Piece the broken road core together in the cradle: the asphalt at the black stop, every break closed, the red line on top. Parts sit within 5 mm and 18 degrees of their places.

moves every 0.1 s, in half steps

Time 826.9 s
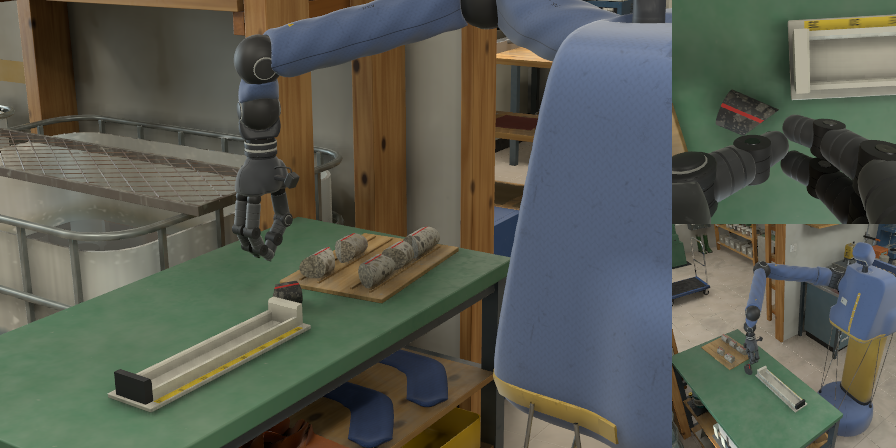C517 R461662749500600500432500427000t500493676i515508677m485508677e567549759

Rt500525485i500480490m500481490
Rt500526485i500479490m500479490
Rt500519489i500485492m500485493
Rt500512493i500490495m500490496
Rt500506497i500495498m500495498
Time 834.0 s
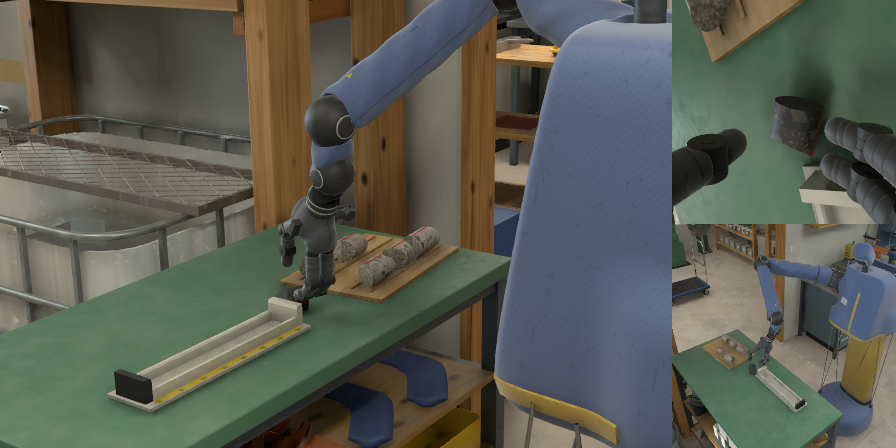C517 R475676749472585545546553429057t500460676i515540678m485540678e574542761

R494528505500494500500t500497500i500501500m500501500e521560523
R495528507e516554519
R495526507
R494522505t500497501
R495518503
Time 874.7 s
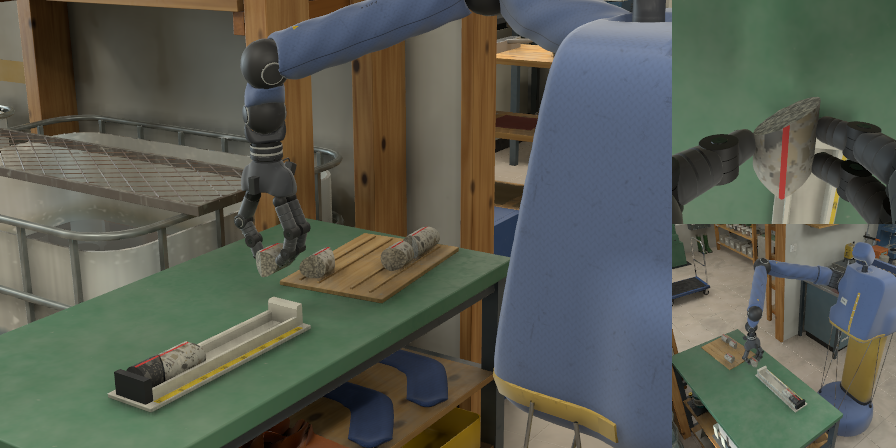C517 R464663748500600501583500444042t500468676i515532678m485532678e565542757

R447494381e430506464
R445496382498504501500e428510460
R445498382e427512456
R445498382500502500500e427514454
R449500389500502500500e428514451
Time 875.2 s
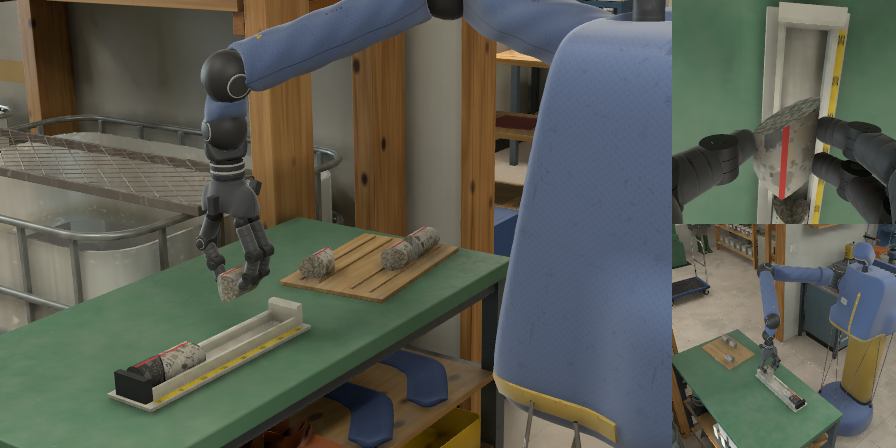C517 R448663713500600500581500442042t500468676i515532678m485532678e546543745

R456504404e437518455
R463508422498502501500e450516463
R472516436e457520468
R481518454
R488518472
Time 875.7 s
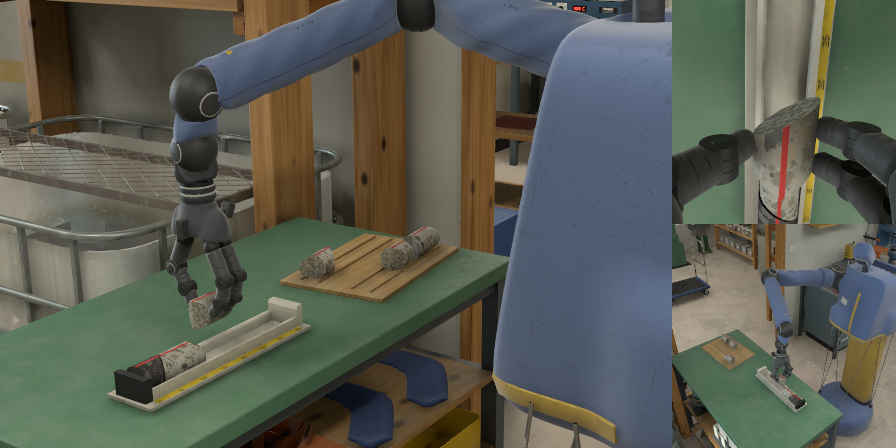C517 R439668693501600500580499440042t500468676i515532678m485532678e533547735

R494510488501500502500
R499502494
hold
hold
hold
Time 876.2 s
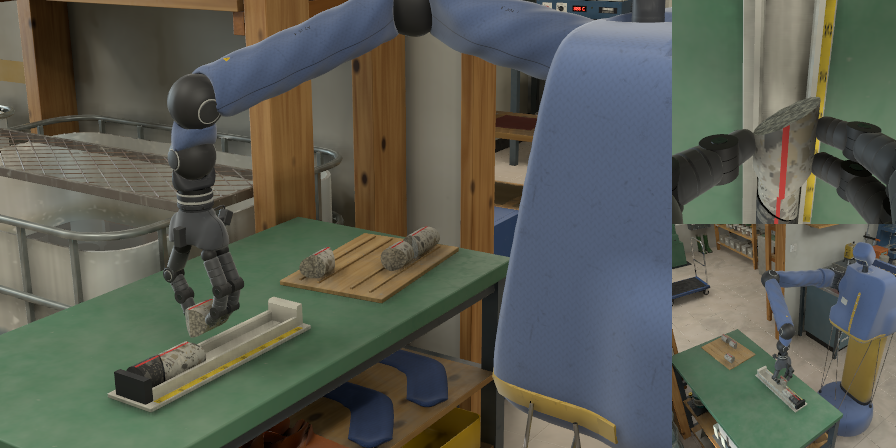C517 R438669691500600500580500441042t500468676i515532678m485532678e532548734

R499506498
R500520500
R500534500499500498500
R499540498
R499534498
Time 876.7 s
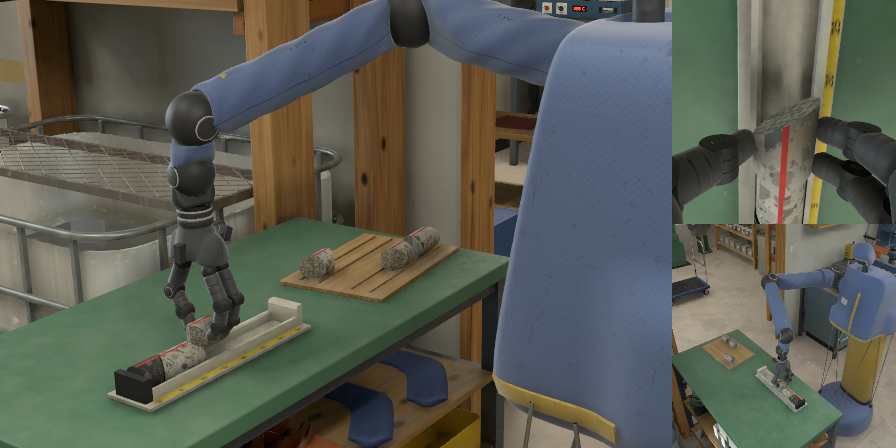C517 R438678692501600499580499440042t500468676i515532678m485532678e531553734

R501526497
R502522495
R499520494
R496512493
R496504493
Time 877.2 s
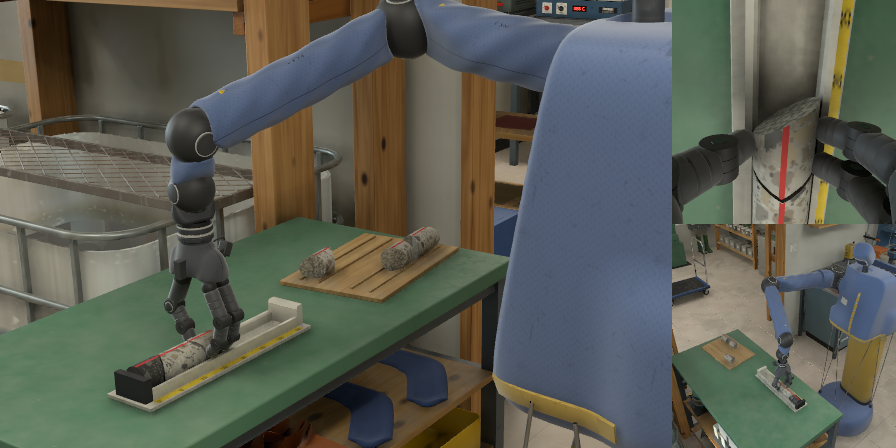C517 R437684691501600499580499441042t500468676i515532678m485532678e529558734

R497498495
R500496496
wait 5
R499498498
hold
hold
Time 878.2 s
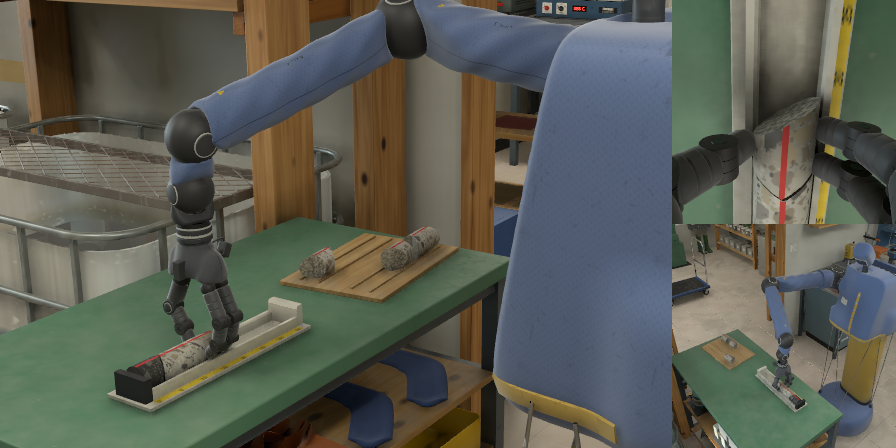C517 R437684691501600499580499441042t500468676i515532678m485532678e529558734

Rt500518494i500485496m500485496
R501496497t500506498i500495499m500495499
Rt500499500i500501500m500501500
R501492497t500498500i500502500m500502500
R501484497t500497500i500503500m500503500
R499472498t500496500i500504500m500504500
R502452499t500490500i500509500m500509500
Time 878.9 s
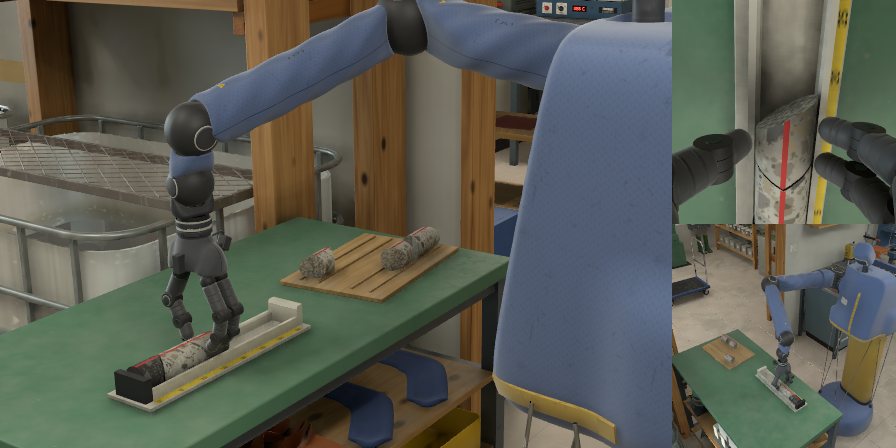C517 R437680691501600499580499441051t500463676i515537678m485537678e529556734

R506434504i500508500m500508500e513460503
R522434525500506500500t500493500i500506500m500506500e529458517
R539446550500514500500
R557466577500530500500e563466544
R571480592499548498500e575470552
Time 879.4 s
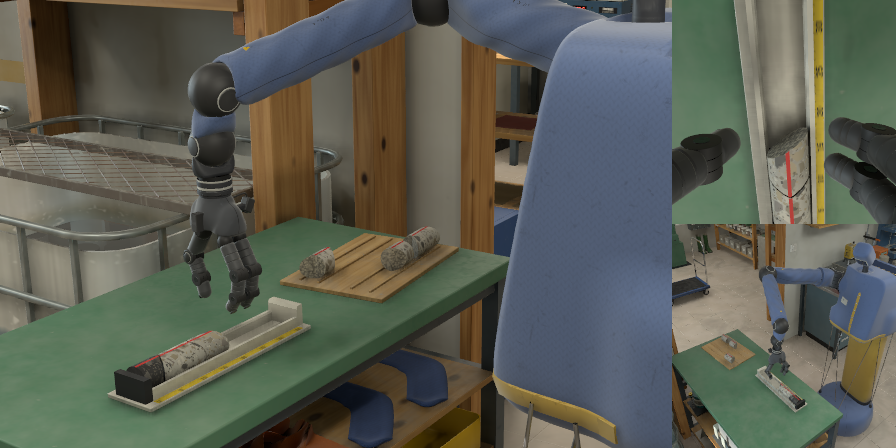C517 R445667702500600500573500431066t500455676i515544678m485544678e541545741

R576490598499564498500e584494561
R579496603499572498500e589516565
R579498603502576499500e592524563
R579498603502576499500e592514554
R580498601501574497500e585492540
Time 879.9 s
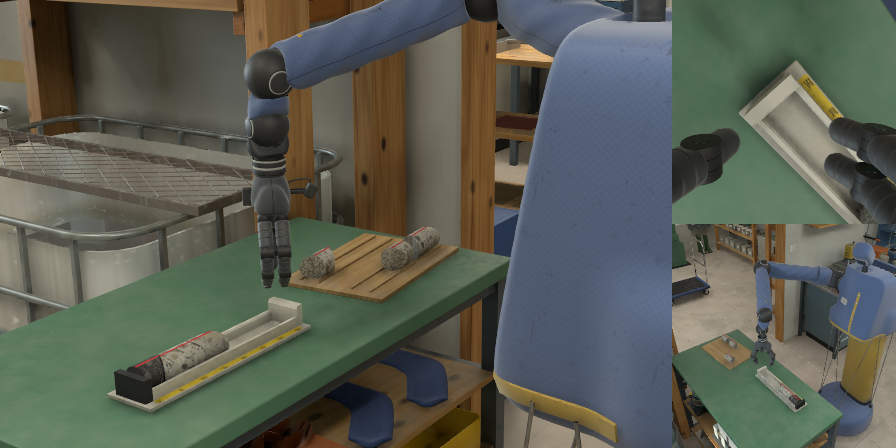C517 R468666734499600499508499400067t500454676i515544678m485544678e566546758

R580496601501574497500e585492536
R579496604502576499500e589510538
R579500603502576499500e588522536
R580498605502576499500e588522532
R580498601502574499500e583524527
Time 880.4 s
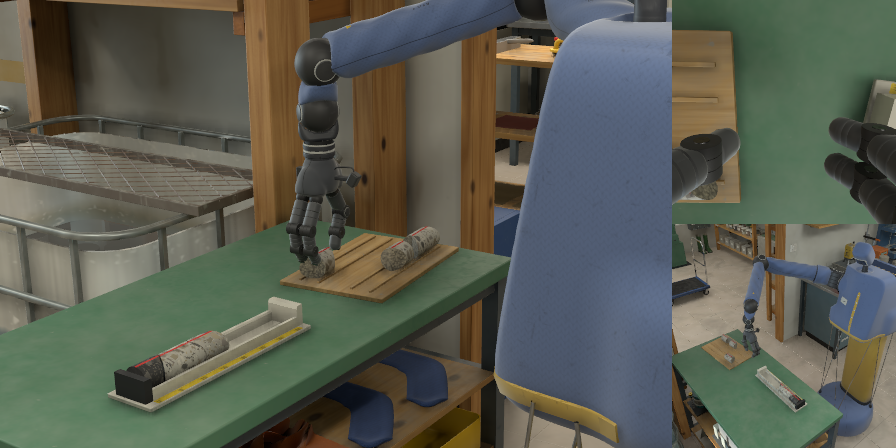C517 R489666763499600500440499420067t500454676i515544678m485544678e591547768

R578496602500574500500e575512520
R579498603501576497500e569494512
R578496602501576497500e564500511
R578496602502576499500e564516512
R581498603502574499500e562524511
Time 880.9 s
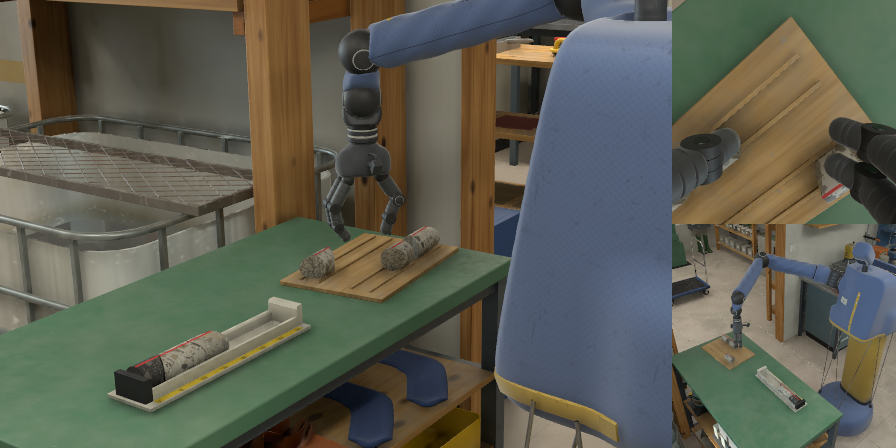C517 R511666792500600500402500479067t500454676i515544678m485544678e612548772

R581498603502574499500e554524509
R579498603502574499500e548522507
R578498602502572499500
R571502592502562499500
R560508579502544499500
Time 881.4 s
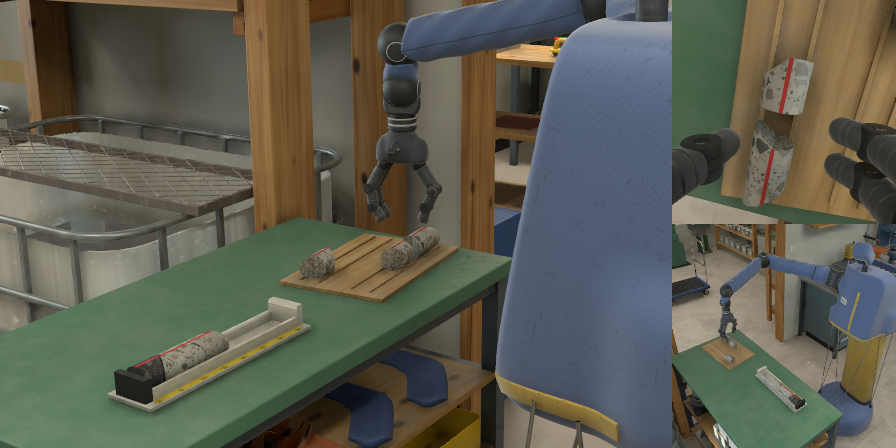C517 R531667819499600499409500542067t500454676i515544678m485544678e626554774

R551514566504528498500e508518503
R540516549504514498500e501512502
R523516529
R511514512
R504508503502500499500
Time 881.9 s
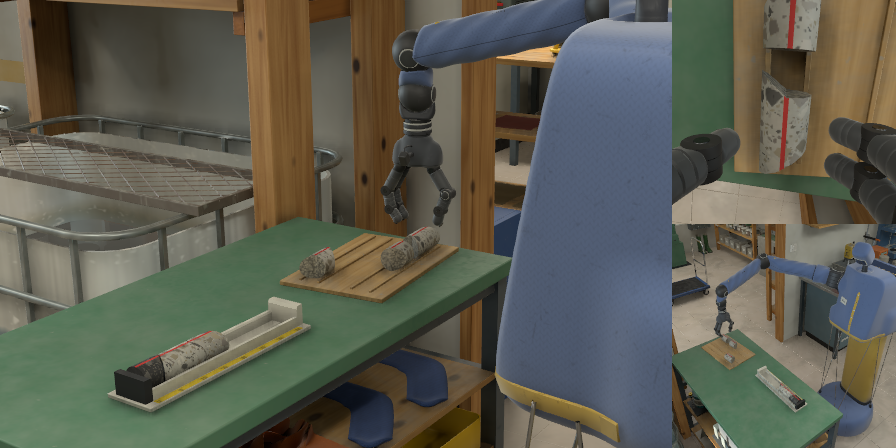C517 R538672830500600500414500550067t500454676i515544678m485544678e629557775

hold
hold
R501496497
hold
hold
R500502496t500501500i500499500m500499500
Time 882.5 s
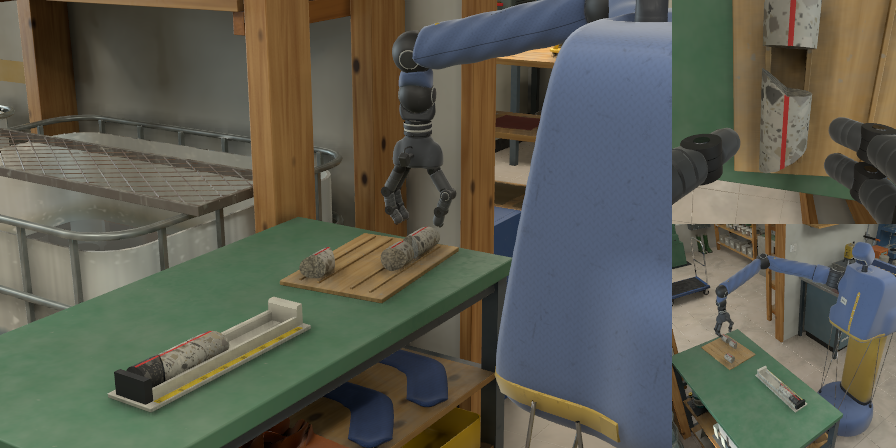C517 R538673830501600500414500551067t500454676i515544678m485544678e629557775

R500510496t500507500i500495500m500495500
R501522497t500503500i500497500m500497500
R501530497t500506499i500495499m500495499
R501532497t500514497i500488498m500488498
R498528496t500504500i500497500m500497500
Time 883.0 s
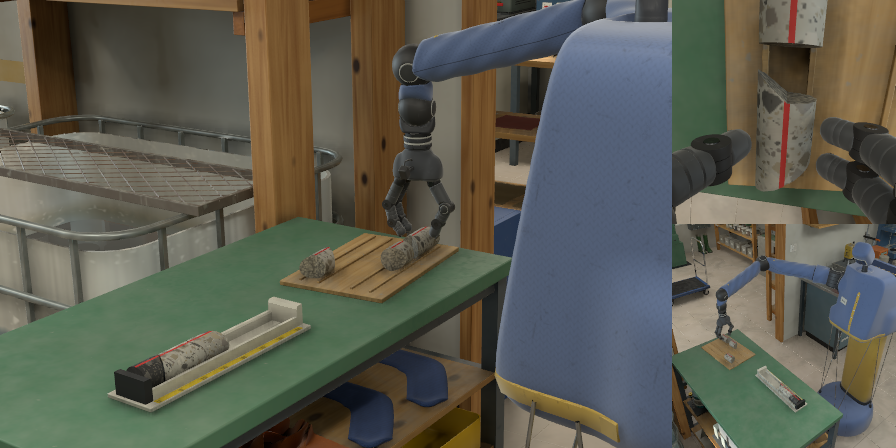C517 R538680830501600500414501550045t500466675i515534677m485534677e628561775

R500522496t500496501i500503501m500503501
R501514497t500492502
hold
hold
R500496496
hold
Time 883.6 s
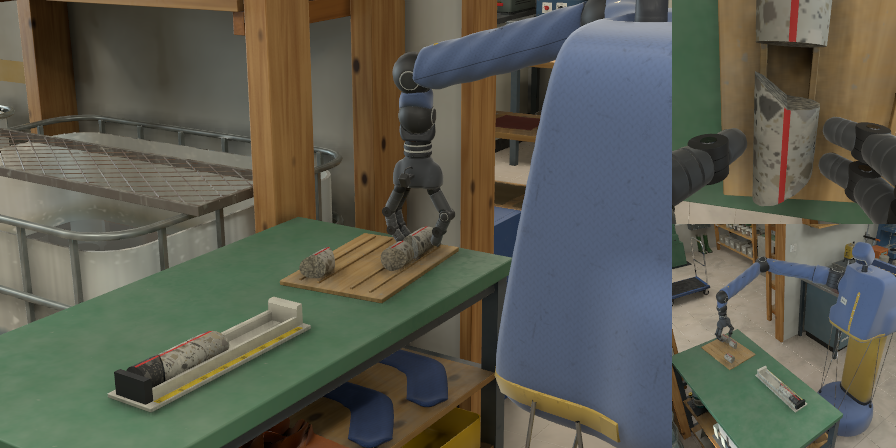C517 R538684830501600500414500550057t500460677i515539678m485539678e627563776

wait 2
Rt500505500i500495500m500495500
hold
Rt500505500i500495500m500495500
Rt500505500i500495500m500495500
Rt500505500i500495500m500495500
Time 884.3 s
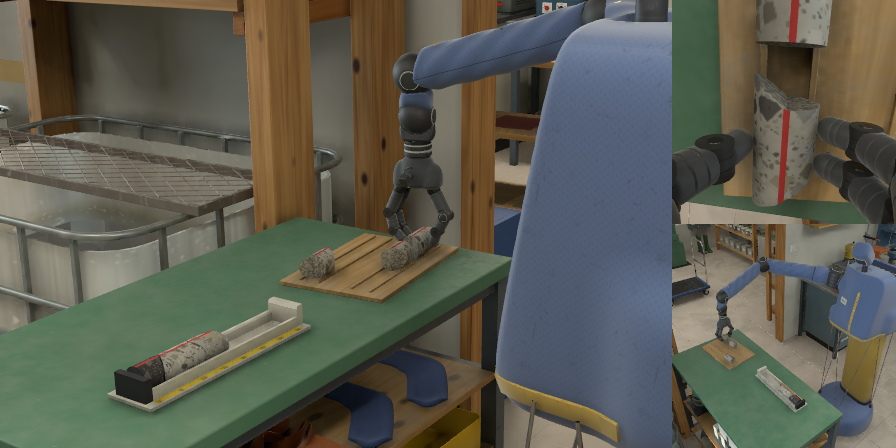C517 R538684830501600500414500550046t500465677i515534678m485534678e627563776

Rt500501500i500499500m500499500
Rt500509497i500494498m500494498
Rt500518494i500487496m500487496
Rt500525491i500481494m500481494
R501496497m500482495
R501490497i500481495m500481495
R501482497
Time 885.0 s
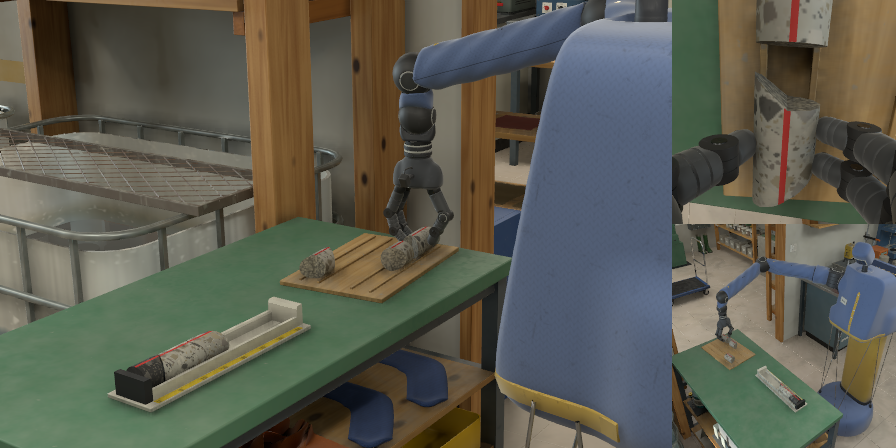C517 R539683830501600500414500550041t500468676i515532678m485532678e627563776

R498462496e495484498
R500440496e496474497
R495424489e498472496
R486422476500498500500e494474496
R467432456500490500500e485474496
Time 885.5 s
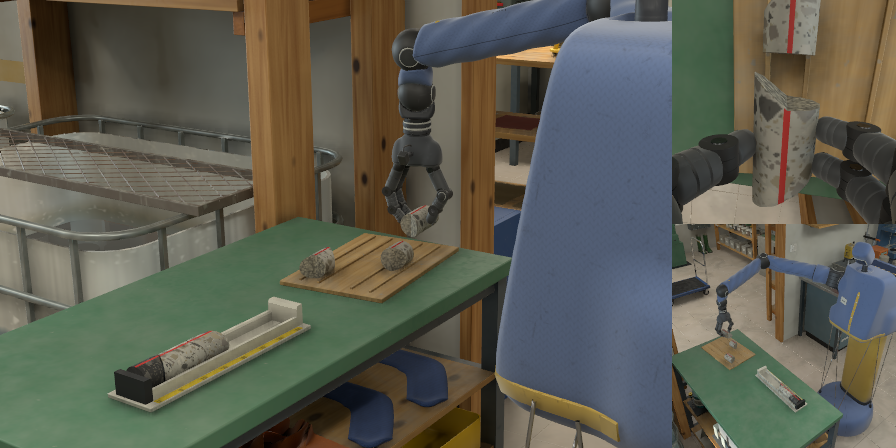C517 R537669828500600501413500550041t500468676i515532678m485532678e630556775

R451452435500476500500e474478497
R438472417499458498500e462482497
R429486404497438499500e453484497
R425492396497424499500e446484496
R426494394500420500500e445482494
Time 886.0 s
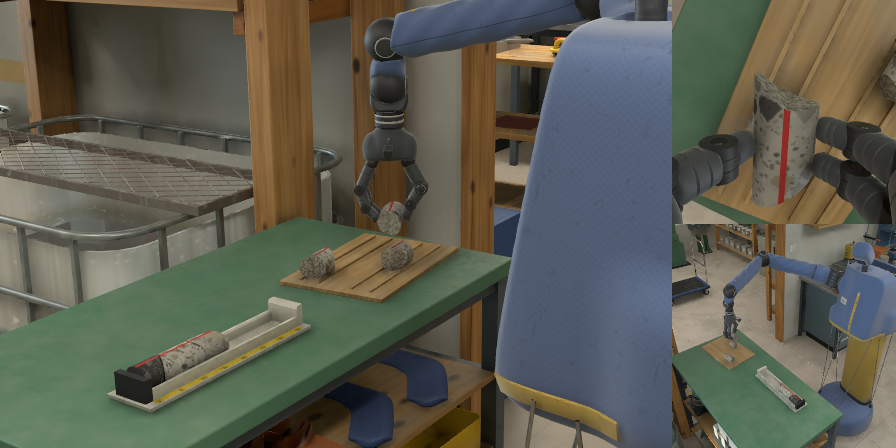C517 R521663806500600500400500507041t500468676i515532678m485532678e621549773

R425494395498420501500e440484492
R423492396498420501500e435484490
R423494396498420501500e429486489
R424496393498420501500e426486486
R424494395498420501500e421482481
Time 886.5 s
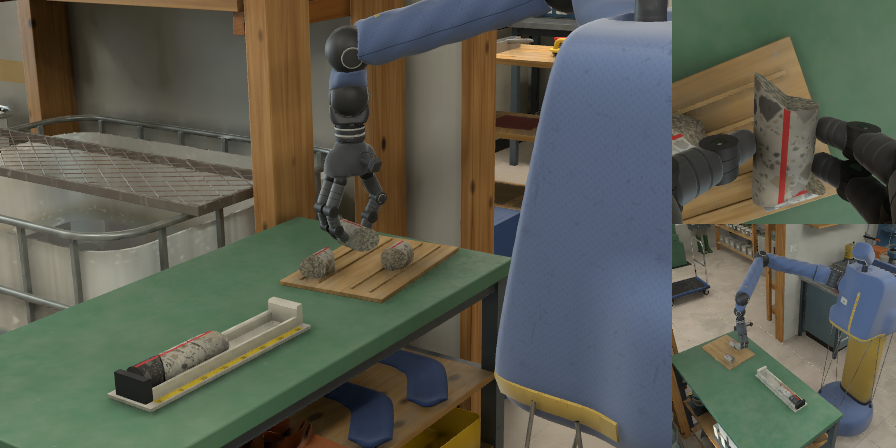C517 R502663780500600500419501442041t500468676i515532678m485532678e604544770

R425494397498420501500e422482479
R424494395498420501500e416486475
R425496397500422500500e414486472
R425494397500422500500e411484466
R425494395498420501500e411484462
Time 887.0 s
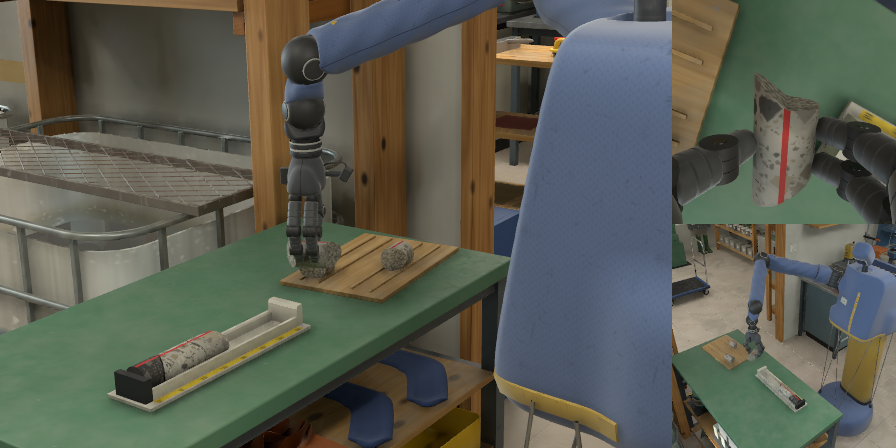C517 R480663750501600501488501401041t500468676i515532678m485532678e581537762

R425494395498420501500e411484457
R425494397498422501500e411484453
R425496397499422503500e411486448
R426498398499422503500e411486444
R432500405498432501500
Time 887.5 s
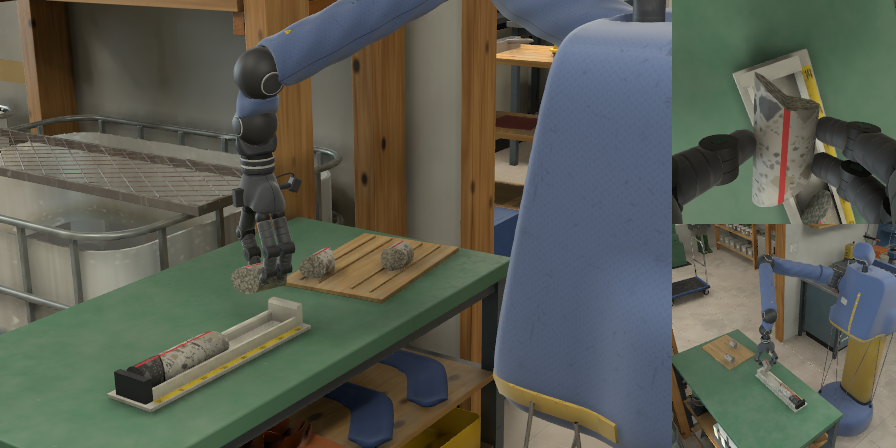C517 R460664722500600500559500419041t500468676i515532678m485532678e556532748

R443502419500448500500
R453510434501466502500
R461516446499482503500
R473518460499492503500
R487516478
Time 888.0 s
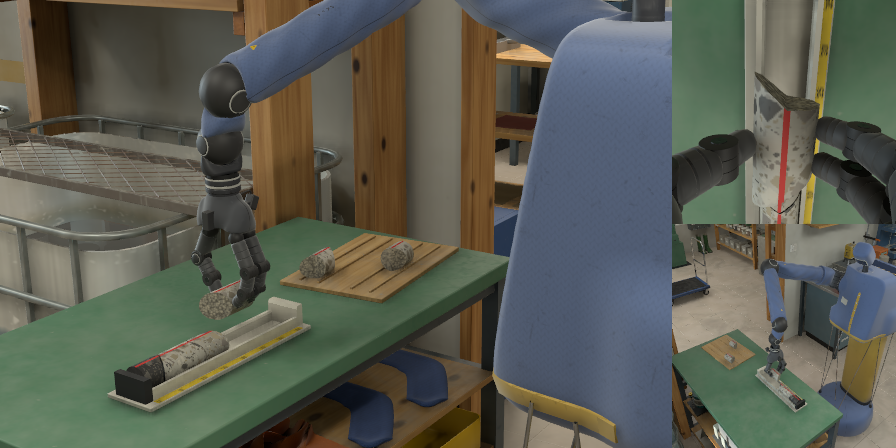C517 R448668705500600500580500440041t500468676i515532678m485532678e541534738

R494512488
R499504494500500500500
R500496496
hold
hold
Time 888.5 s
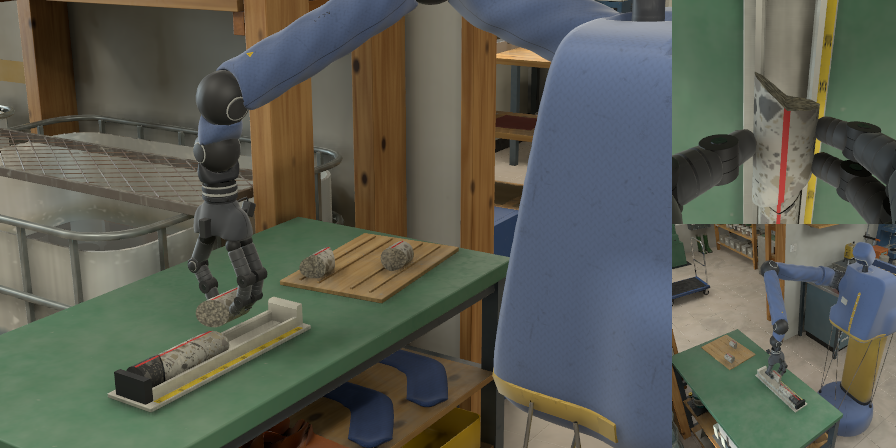C517 R447670704500600500580500440041t500468676i515532678m485532678e540535737

R502506499e494506496
R502518499
R502530499503500501500
R502538499
R502536499
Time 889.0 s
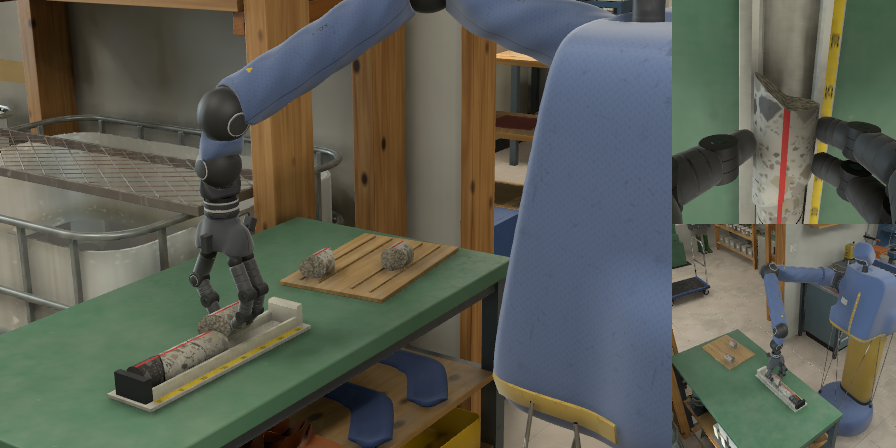C517 R447678704500600501580501440041t500468676i515532678m485532678e538539737

R501528497
R500518496501500502500
R499516494
R496508493
R495502489
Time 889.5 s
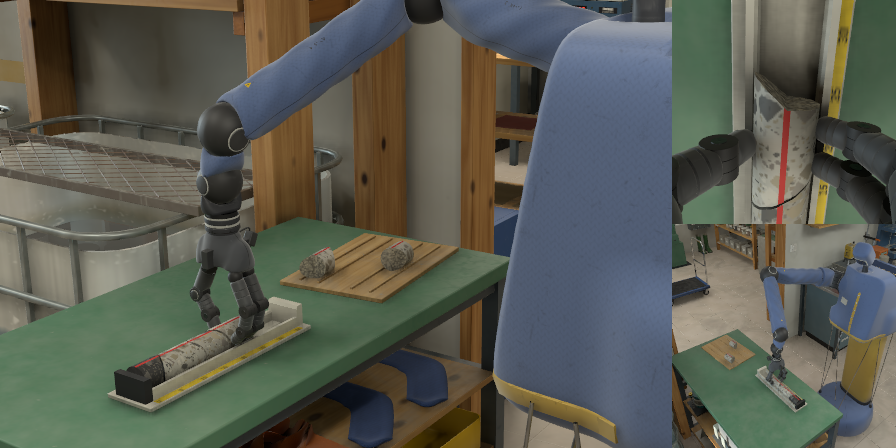C517 R447683704499600501580501440041t500468676i515532678m485532678e537543737

hold
hold
hold
Rt500512497i500490498m500490498
Rt500499500i500499500m500499500
R499494498t500498500i500501500m500501500
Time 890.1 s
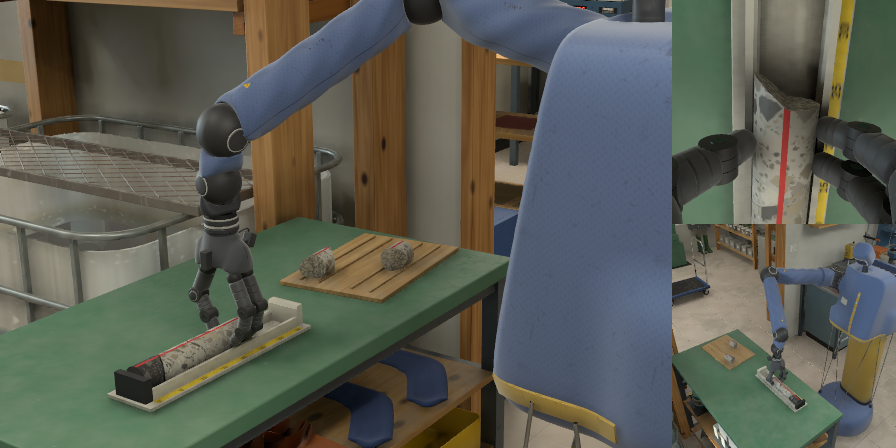C517 R446683703499600501580501440043t500467676i515533678m485533678e536544737

R499490498t500498500i500503500m500503500
R501484497t500497500i500504500m500504500
R501478497t500493500i500508500m500508500
R501458497t500490500i500509500m500509500e504476496
R503442501e509464495
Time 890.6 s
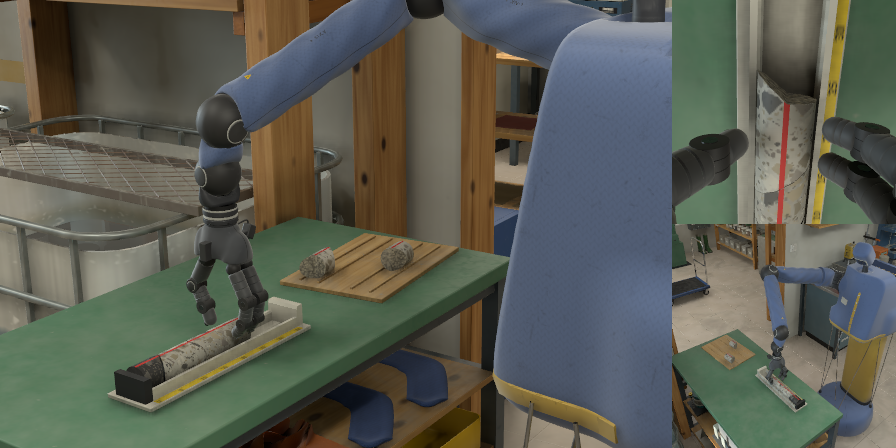C517 R446678703499600501580501440058t500459676i515540678m485540678e538540737

R511436521e522462504
R521444546
R532458576499498498500
R540476592499496498500
R543490604500496500500e555494537
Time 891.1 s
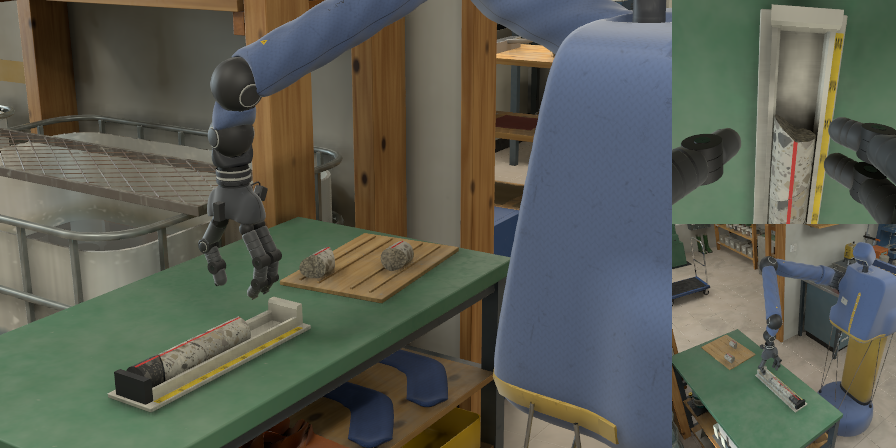C517 R451666716500600501581501441066t500455676i515544678m485544678e549531743

R546496609500496500500e555498537
R549498610500496500500e557526547
R550498612500496500500e561536550
R550500613500496500500e556524539
R548498613502496499500e553534538
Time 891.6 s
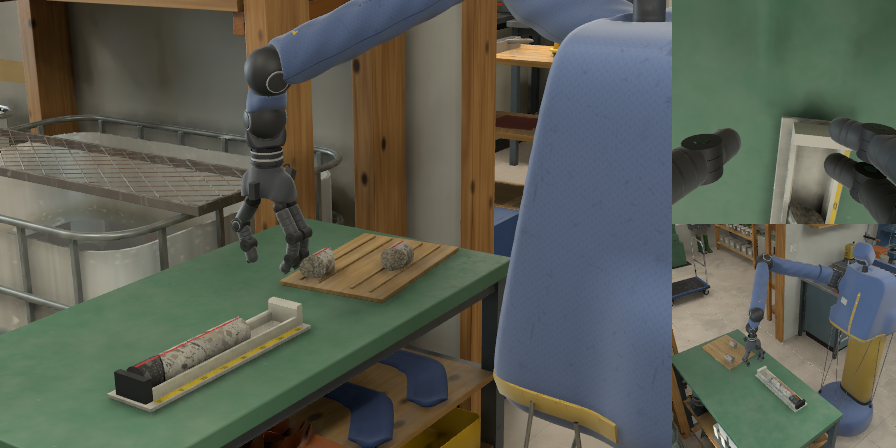C517 R465666750499600500584501445066t500455676i515544678m485544678e566534755

R547498611502496499500e547538535
R549500610
R546498609502496499500
R544500605502496499500e531534522
R541506596502498499500e527542522
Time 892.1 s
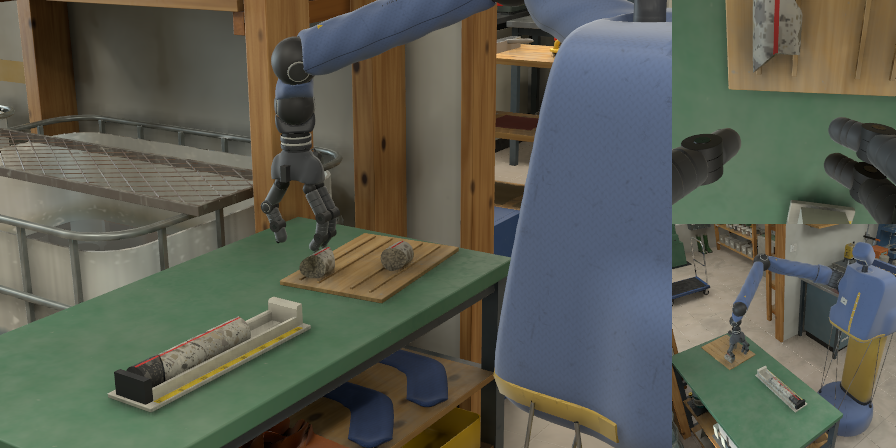C517 R477666780500600500586500448066t500455676i515544678m485544678e579541763

R537512582502498499500
R528514564
R523516549
R515516530
R506514513
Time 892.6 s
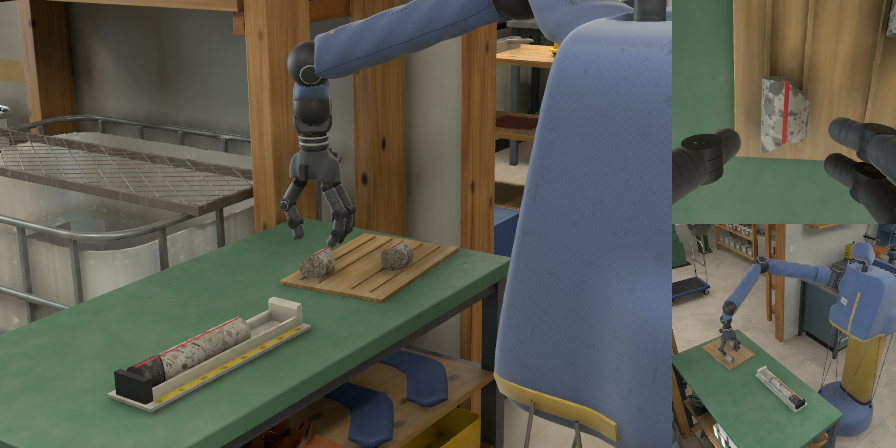C517 R484671798500600500586500449066t500455676i515544678m485544678e583546765

R503508501
hold
hold
hold
hold
R499504498t500504500i500496500m500496500
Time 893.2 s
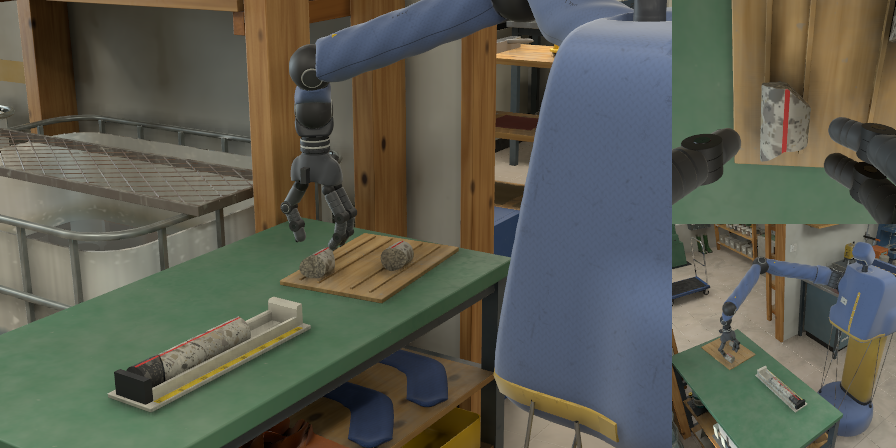C517 R485672798500600500586500449066t500455676i515544678m485544678e583547766

R499512498500498500500t500505500
R500522496t500503500i500497500m500497500
R500528496t500507499i500494499m500494499e491536505
R501532497t500514497i500489498m500489498e495548507
R503530496t500499500i500500501m500500501e496544506
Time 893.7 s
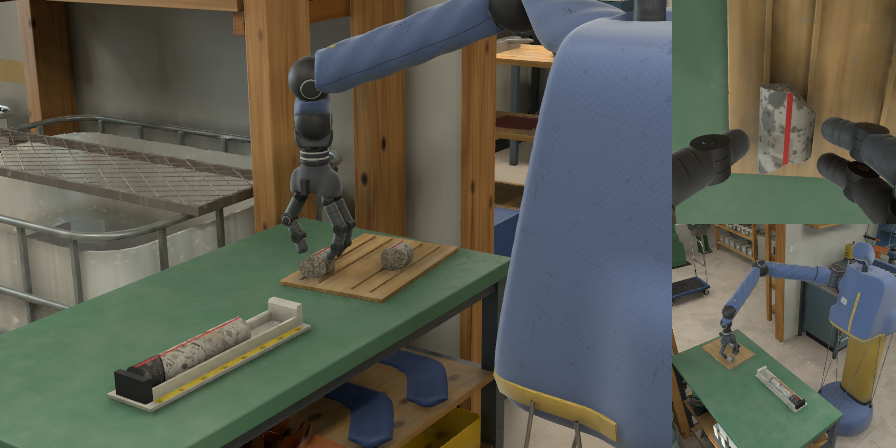C517 R485680798500600500586500450048t500465675i515536677m485536677e582553767

R501522497i500504501m500504501
R500514496t500492502
hold
hold
hold
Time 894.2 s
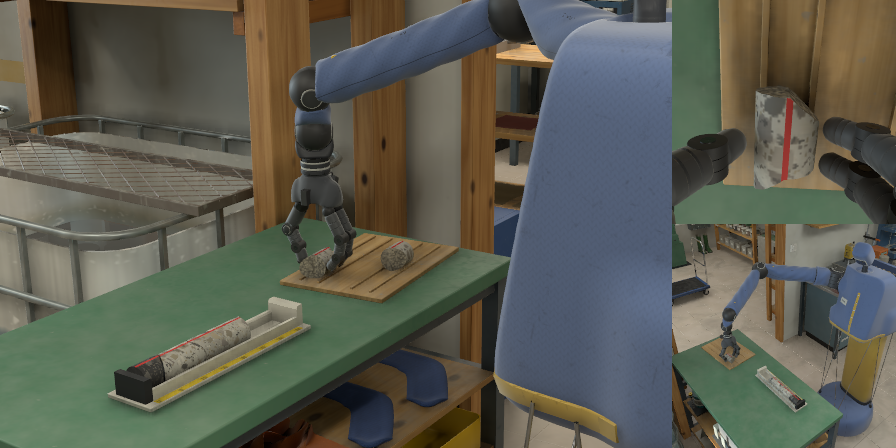C517 R485684798500600500586500450057t500459676i515539678m485539678e582556767

hold
Rt500504500i500496500m500496500
Rt500505500i500495500m500495500
Rt500505500i500495500m500495500
Rt500505500i500495500m500495500
Rt500505500i500495500m500495500
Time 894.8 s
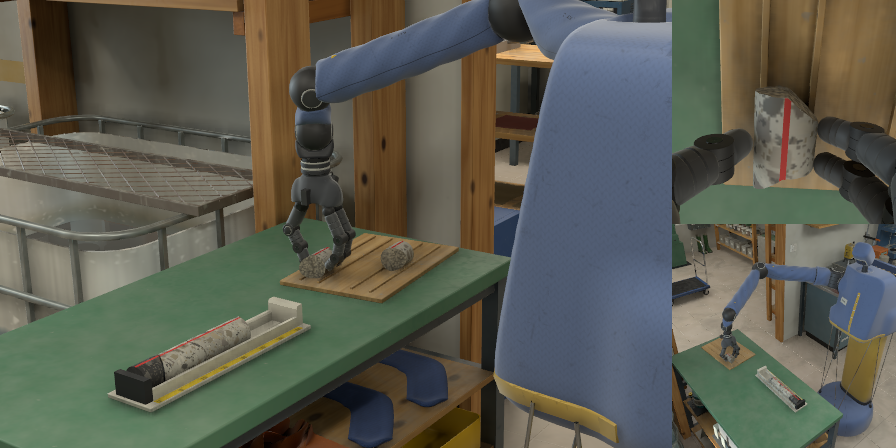C517 R485683798500600500586500450047t500465677i515534678m485534678e582556767

Rt500505500i500499500m500495500
Rt500505499i500496499m500496499
Rt500514496i500489497m500489497
R501498497t500522492i500482495m500483495
Rt500524491i500481494m500481494
R501496497t500524491i500480494m500480494
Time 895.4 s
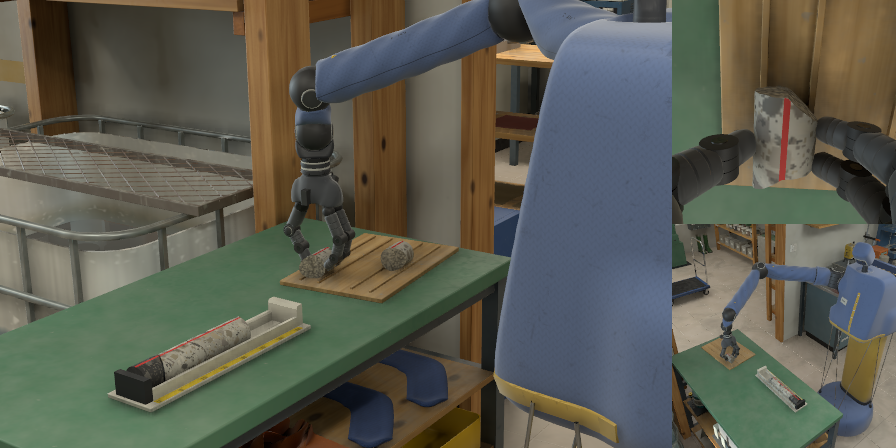C517 R485684798500600500586500450041t500468676i515532678m485532678e582557767

R501486497t500523492
R501474497
R498452496
R499436494
R495422480500504500500
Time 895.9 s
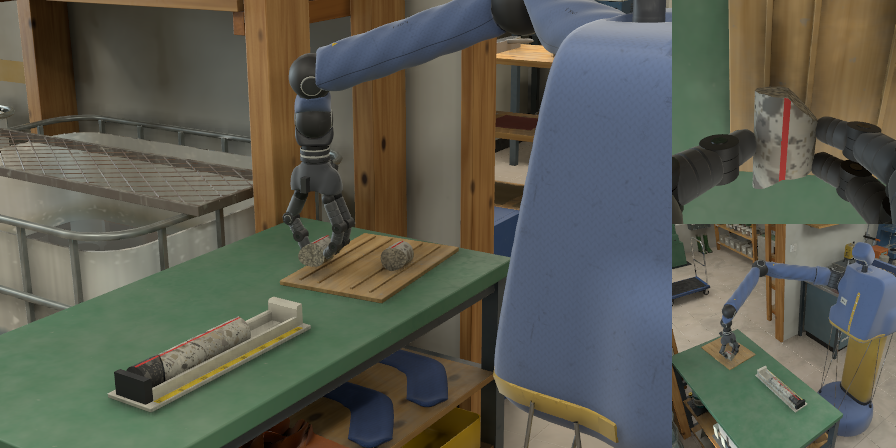C517 R485675798500600500586500450041t500468676i515532678m485532678e584552767

R489424465500512500500
R483444448499536498500
R479466437499562498500e485504496
R479482432499576498500e483512497
R478488435500580500500e484518499
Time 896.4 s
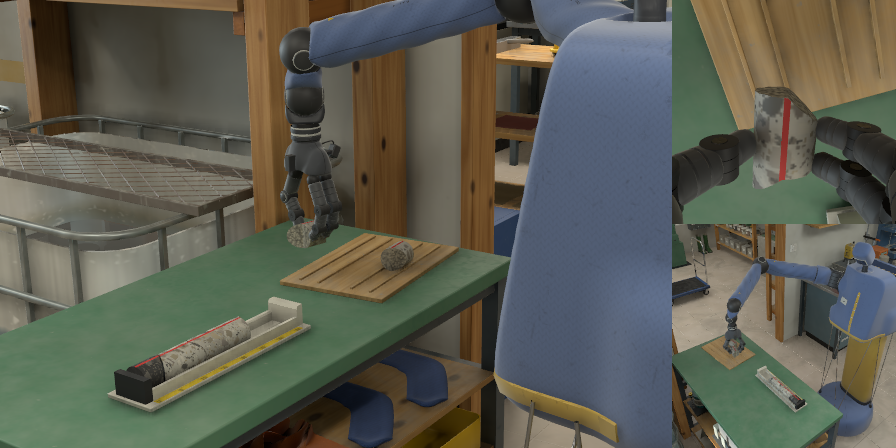C517 R480663785500600500559500419041t500468676i515532678m485532678e584548766

R478492435500582500500e484522499
R480494434500582500500
R479496432499582498500
R478496435499582498500
R477496433500582500500
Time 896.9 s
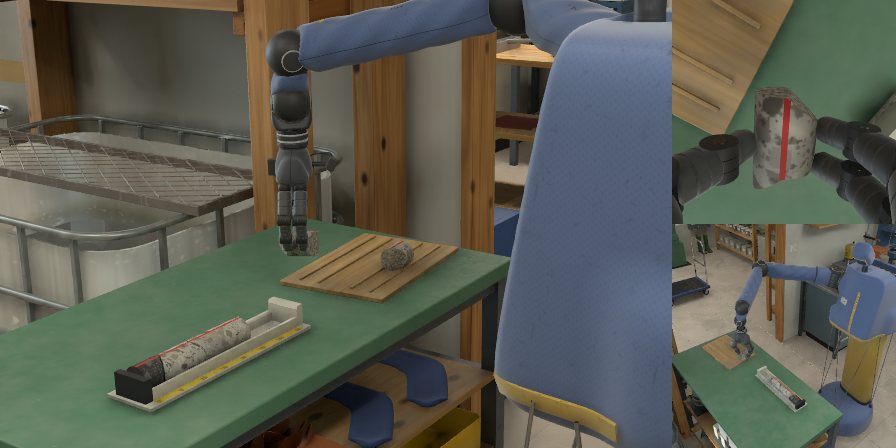C517 R474663767500600500485500401041t500468676i515532678m485532678e581554766

R480496434500584500500e478522496
R480496434500584500500e474518493
R480496434500584500500e471520492
R479496437500578500500e471524492
R478494439500576500500e469498487
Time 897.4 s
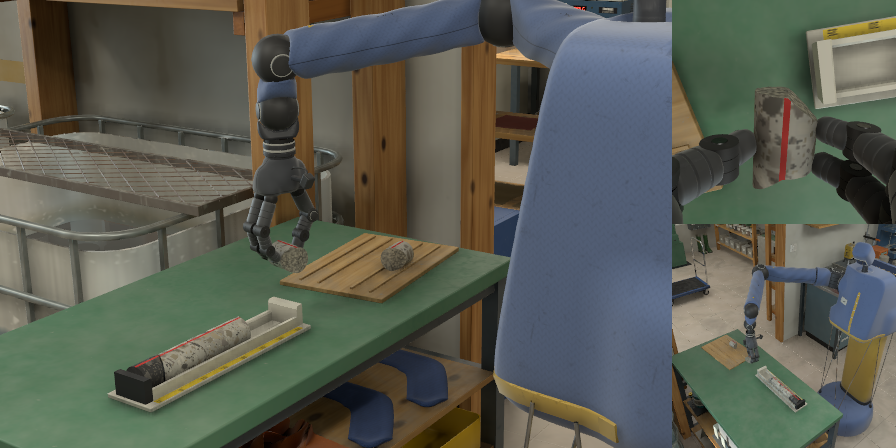C517 R469663750500600501420500440041t500468676i515532678m485532678e575558764

R480498438500578500500e468492485
R480496434500582500500e469502487
R481498436498580501500e468494485
R480498438498576501500e467492483
R481500440500576500500e465482480
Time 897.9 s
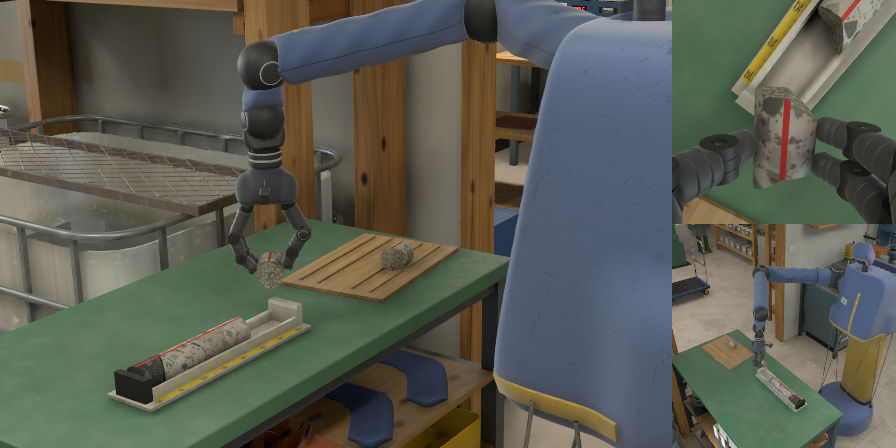C517 R464663734500600500400500509041t500468676i515532678m485532678e566555760

R480504438500576500500e459464472
R480506438500564500500e461460471
R482514442498548501500e465476475
R487518457498530501500e471498483
R495518476e483512493
